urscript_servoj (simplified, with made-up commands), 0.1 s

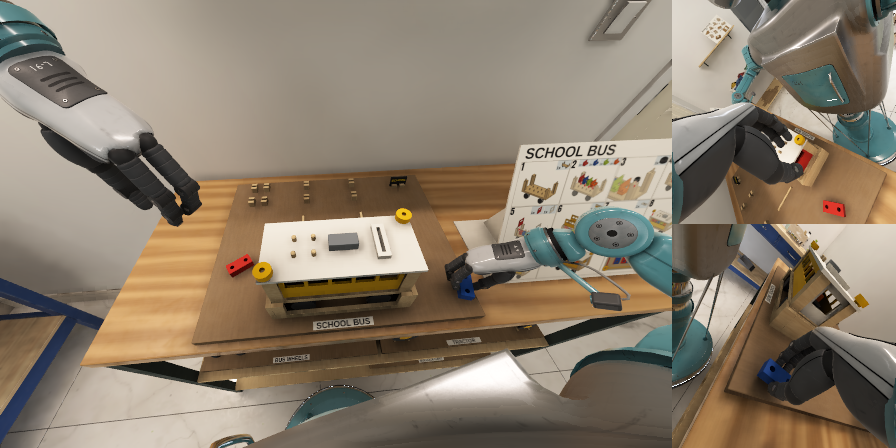R joints 130 123 -132 135 96 -64 -49, 271 -340 47, 1 3 -100, 49 87 3, 21, tips 15 29 124, 24 65 125, 7 65 125. L joints 126 41 -96 100 146 -83 -65, 381 120 303, 0 0 -100, 57 82 0, 37, tips 15 -21 125, 24 -73 126, 6 -73 125. Torso joints 284. Base. Head -16 50. Camera 151 -22 485, 62 -18 -77, -28 -96 0
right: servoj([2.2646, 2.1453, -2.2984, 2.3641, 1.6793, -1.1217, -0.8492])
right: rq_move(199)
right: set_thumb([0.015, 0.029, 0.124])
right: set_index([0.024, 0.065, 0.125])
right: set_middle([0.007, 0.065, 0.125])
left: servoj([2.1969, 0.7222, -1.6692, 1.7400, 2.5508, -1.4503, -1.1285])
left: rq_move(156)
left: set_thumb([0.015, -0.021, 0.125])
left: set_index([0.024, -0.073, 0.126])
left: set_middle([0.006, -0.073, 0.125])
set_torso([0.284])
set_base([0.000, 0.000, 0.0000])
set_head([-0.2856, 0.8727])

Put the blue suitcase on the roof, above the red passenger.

right: servoj([2.2838, 2.1393, -2.1744, 2.3991, 1.7564, -1.2176, -0.7922])
right: rq_move(238)
right: set_thumb([0.017, 0.044, 0.119])
right: set_index([0.023, 0.056, 0.123])
right: set_middle([0.006, 0.058, 0.123])
left: set_thumb([0.015, -0.020, 0.124])
left: set_index([0.024, -0.073, 0.125])
left: set_middle([0.006, -0.074, 0.125])
set_base([0.000, 0.000, 0.0002])
set_head([-0.2832, 0.8717])
